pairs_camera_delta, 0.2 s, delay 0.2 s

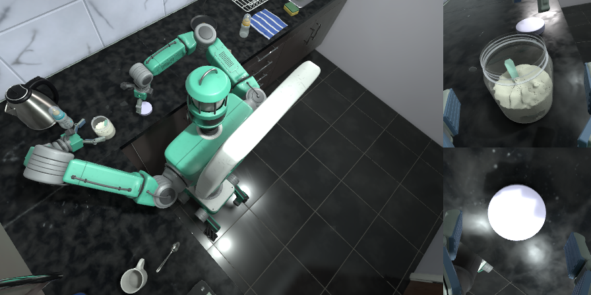R -396 -227 1208, -25 38 89, 23 -87 43, 101. L -585 -85 1104, 56 -52 64, 78 60 -18, 116. Base. Camera 1113, 10 -40 -91

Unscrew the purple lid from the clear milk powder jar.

R: position x=+21 y=-21 z=-50 rotation rx=+1.0 ry=-12.8 rz=+5.8 | L: position x=-20 y=+11 z=-53 rotation rx=-10.7 ry=-8.5 rz=+2.5 grip=+1 | base forward=+0 left=+0 turn_left=+0.0
